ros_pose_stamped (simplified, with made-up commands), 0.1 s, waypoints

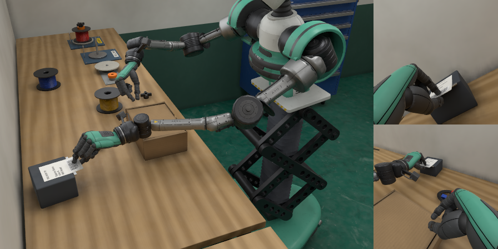R 585 -98 131, -18 58 -80, 95 32 2, 0, tips 15 37 125, 16 56 125, 6 43 74, -10 40 66, -21 39 59. L 826 156 82, 69 10 -71, -70 -13 -70, 0, tips 15 -37 125, 16 -56 126, 7 -44 74, -10 -40 66, -22 -39 59. Base. Camera 844 1129 768, -30 -80 -52, -93 36 0
right_pose: {position: {x: 0.5845, y: -0.0980, z: 0.1307}, orientation: {x: -0.550, y: -0.772, z: -0.192, w: 0.254}}
right_gripper: {position: 0.0000}
right_thumb: {thumb_x: 0.0148, thumb_y: 0.0375, thumb_z: 0.1246}
right_index: {index_x: 0.0162, index_y: 0.0563, index_z: 0.1254}
right_middle: {middle_x: 0.0065, middle_y: 0.0433, middle_z: 0.0743}
right_ring: {ring_x: -0.0096, ring_y: 0.0401, ring_z: 0.0658}
right_little: {little_x: -0.0212, little_y: 0.0389, little_z: 0.0592}
left_pose: {position: {x: 0.8263, y: 0.1556, z: 0.0822}, orientation: {x: -0.710, y: 0.594, z: -0.252, w: 0.283}}
left_gripper: {position: 0.0000}
left_thumb: {thumb_x: 0.0151, thumb_y: -0.0373, thumb_z: 0.1248}
left_index: {index_x: 0.0160, index_y: -0.0556, index_z: 0.1262}
left_middle: {middle_x: 0.0066, middle_y: -0.0440, middle_z: 0.0740}
left_ring: {ring_x: -0.0098, ring_y: -0.0400, ring_z: 0.0659}
left_little: {little_x: -0.0216, little_y: -0.0390, little_z: 0.0592}
base: {forward: 0.0000, left: 0.0000, turn_left: 0.000}

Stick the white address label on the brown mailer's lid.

right_pose: {position: {x: 0.5845, y: -0.0975, z: 0.1305}, orientation: {x: -0.548, y: -0.773, z: -0.192, w: 0.255}}
right_gripper: {position: 0.0005}
right_thumb: {thumb_x: 0.0143, thumb_y: 0.0378, thumb_z: 0.1244}
right_index: {index_x: 0.0164, index_y: 0.0564, index_z: 0.1259}
right_middle: {middle_x: 0.0065, middle_y: 0.0432, middle_z: 0.0744}
right_ring: {ring_x: -0.0096, ring_y: 0.0402, ring_z: 0.0660}
right_little: {little_x: -0.0214, little_y: 0.0391, little_z: 0.0593}
left_pose: {position: {x: 0.8209, y: 0.1555, z: 0.0995}, orientation: {x: -0.707, y: 0.597, z: -0.253, w: 0.282}}
left_thumb: {thumb_x: 0.0159, thumb_y: -0.0457, thumb_z: 0.1217}
left_index: {index_x: 0.0180, index_y: -0.0438, index_z: 0.1222}
left_middle: {middle_x: 0.0066, middle_y: -0.0440, middle_z: 0.0698}
left_ring: {ring_x: -0.0098, ring_y: -0.0401, ring_z: 0.0616}
left_little: {little_x: -0.0208, little_y: -0.0395, little_z: 0.0558}
base: {forward: 0.0000, left: 0.0001, turn_left: 0.000}
